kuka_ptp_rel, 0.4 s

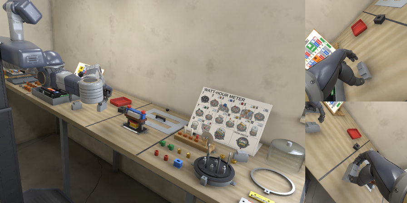R joints 86 91 -86 132 76 -60 31, 378 -229 162, -1 -1 -100, 94 34 -1, 39, tips 15 17 124, 23 71 125, 6 70 125, -11 43 56, -22 42 51. L joints 41 68 -97 124 32 -89 77, 412 90 81, 0 0 -100, -100 6 0, 68, tips 15 -4 125, 24 -86 125, 6 -88 125, -10 -40 66, -21 -39 60. Torso joints 585. Base. Camera -463 -1237 658, 75 56 -34, 62 -78 9

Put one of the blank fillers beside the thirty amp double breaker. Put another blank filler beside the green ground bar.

R: PTP_REL {A1 0.01, A2 0.03, A3 0.05, A4 0.00, A5 0.06, A6 -0.01, A7 -0.01}
R: GRIP(24.1)
L: PTP_REL {A1 0.80, A2 -1.77, A3 -4.55, A4 -1.55, A5 -3.94, A6 2.98, A7 1.24}
L: GRIP(54.1)
L: SET_thumb({thumb_x 0.0, thumb_y -4.4, thumb_z 0.0})
L: SET_index({index_x 0.0, index_y 6.0, index_z 0.0})
L: SET_middle({middle_x 0.0, middle_y 5.8, middle_z 0.0})
